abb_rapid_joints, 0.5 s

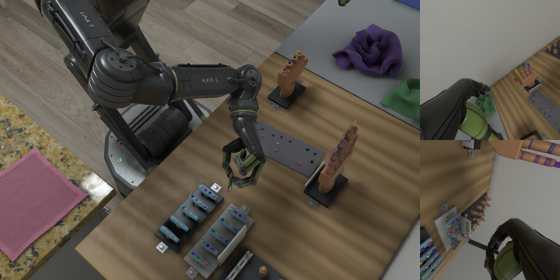R joints 83 20 -113 83 29 -102 46, 566 -251 932, -4 -91 -41, 99 1 -11, 1, tips 17 39 107, 18 56 110, 4 55 115, -10 43 56, -22 42 51. L joints 103 30 -73 99 70 -97 64, 522 96 1201, 0 0 -100, -100 0 0, 96, tips 15 12 123, 21 -106 124, 4 -106 125, -13 -107 122, -28 -104 102. Torso joints 459. Base. Camera 834 -586 1757, -38 40 -84, 77 64 -4
T_ROB_R: MoveAbsJ [82.7,20.2,-113.3,83.2,29.1,-101.7,45.9], vmax, fine, tool0;
T_ROB_R: g_MoveTo 1.2;
T_ROB_R: Set_thumb [17.2,39.1,107.3];
T_ROB_R: Set_index [18.3,55.5,110.0];
T_ROB_R: Set_middle [4.0,55.1,115.0];
T_ROB_R: Set_ring [-10.1,42.6,56.4];
T_ROB_R: Set_little [-21.8,42.0,51.2];
T_ROB_L: MoveAbsJ [103.1,30.4,-73.0,98.5,70.2,-97.1,63.8], vmax, fine, tool0;
T_ROB_L: g_MoveTo 96.0;
T_ROB_L: Set_thumb [15.1,12.0,123.1];
T_ROB_L: Set_index [21.1,-105.7,124.2];
T_ROB_L: Set_middle [4.0,-106.2,125.3];
T_ROB_L: Set_ring [-12.5,-106.9,121.5];
T_ROB_L: Set_little [-28.1,-104.4,102.2];
Set_torso [458.9];
Set_base [0.0,0.0,0.0];

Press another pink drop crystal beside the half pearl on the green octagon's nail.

T_ROB_R: MoveAbsJ [79.3,18.4,-107.9,69.8,36.0,-111.5,48.8], vmax, fine, tool0;
T_ROB_R: g_MoveTo 0.5;
T_ROB_R: Set_thumb [19.7,55.7,93.6];
T_ROB_R: Set_index [23.8,34.2,92.5];
T_ROB_R: Set_middle [4.6,49.7,111.7];
T_ROB_R: Set_ring [-10.2,42.7,56.1];
T_ROB_R: Set_little [-21.4,42.1,51.3];
Set_base [-0.1,0.1,0.0];
